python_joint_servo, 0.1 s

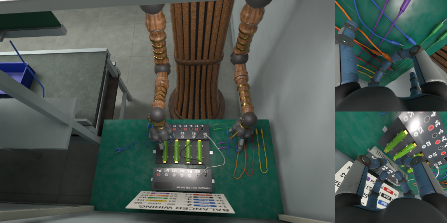R joints 1 5 -3 113 0 -104 -89, 617 -227 241, 24 0 -97, -1 100 0, 40, tips 0 -30 179, 30 0 179, 0 29 179, -29 0 179. L joints -6 -5 9 97 1 -92 82, 502 271 43, 0 0 -100, -8 -100 0, 5, tips 0 12 161, 117 0 177, 0 -13 161, -115 0 177. Torso joints 623. Base. Camera 934 -63 1466, -39 -11 -92, -4 99 -10
right.servo_j([0.013, 0.091, -0.044, 1.971, 0.000, -1.817, -1.545])
right.gripper.move(0.040)
right.move_thumb(0.000, -0.030, 0.179)
right.move_index(0.030, 0.000, 0.179)
right.move_middle(0.000, 0.029, 0.179)
right.move_ring(-0.029, 0.000, 0.179)
left.servo_j([-0.099, -0.080, 0.160, 1.690, 0.017, -1.609, 1.427])
left.gripper.move(0.005)
left.move_thumb(0.000, 0.012, 0.161)
left.move_index(0.117, 0.000, 0.177)
left.move_middle(0.000, -0.013, 0.161)
left.move_ring(-0.115, 0.000, 0.177)
torso.move(0.623)
base.move(0.000, 0.000, 0.000)

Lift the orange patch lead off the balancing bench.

right.servo_j([0.013, 0.089, -0.045, 1.972, 0.000, -1.816, -1.544])
right.gripper.move(0.041)
right.move_thumb(0.000, -0.031, 0.179)
right.move_index(0.031, 0.000, 0.179)
right.move_middle(0.000, 0.031, 0.179)
right.move_ring(-0.031, 0.000, 0.179)
left.servo_j([-0.097, -0.089, 0.163, 1.728, 0.034, -1.613, 1.380])
left.gripper.move(0.000)
left.move_thumb(0.000, 0.001, 0.152)
left.move_middle(0.000, 0.005, 0.147)
